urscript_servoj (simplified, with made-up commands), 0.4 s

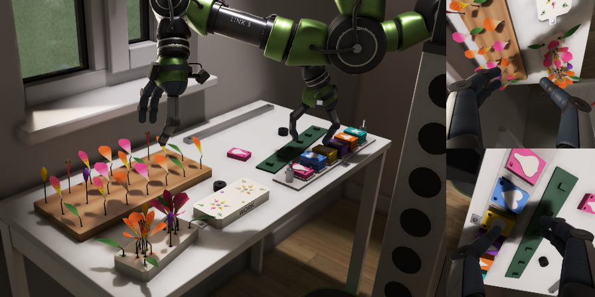R joints -42 -14 92 5 -113 8, 245 -60 74, 8 7 -99, 82 56 10, 63, tips 0 -41 146, 12 40 146, -12 40 146. L joints 30 -14 117 -32 -112 -56, 317 422 222, 24 14 -96, -92 35 -18, 64, tips 0 41 146, 12 -40 147, -12 -40 147. Torso joints 789. Base. Camera -373 1028 608, 59 -69 -43, -75 -66 4
right: servoj([-0.7372, -0.2384, 1.6137, 0.0907, -1.9646, 0.1397])
right: rq_move(127)
right: set_thumb([0.000, -0.041, 0.146])
right: set_index([0.012, 0.040, 0.146])
right: set_middle([-0.012, 0.040, 0.146])
left: servoj([0.5307, -0.2456, 2.0470, -0.5573, -1.9551, -0.9711])
left: rq_move(126)
left: set_thumb([0.000, 0.041, 0.146])
left: set_index([0.012, -0.040, 0.147])
left: set_middle([-0.012, -0.040, 0.147])
set_torso([0.789])
set_base([0.000, 0.000, 0.0000])

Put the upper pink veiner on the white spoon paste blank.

right: servoj([-0.8931, -0.0589, 1.4292, -0.4281, -1.9145, -0.6852])
right: rq_move(126)
right: set_index([0.012, 0.039, 0.147])
left: rq_move(125)
left: set_index([0.012, -0.039, 0.147])
set_base([0.000, 0.000, -0.0002])
